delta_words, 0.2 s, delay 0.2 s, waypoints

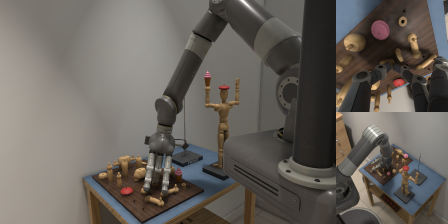R -58 404 806, -21 97 -10, 5 -9 -100, 2, tips 0 -14 175, 30 114 166, 0 11 178, -30 114 166. Camera 454, -1 19 98, 100 3 0

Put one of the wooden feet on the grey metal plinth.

R up 2 tipaway 0 close 2t500508497i500490506m500486494r500490506
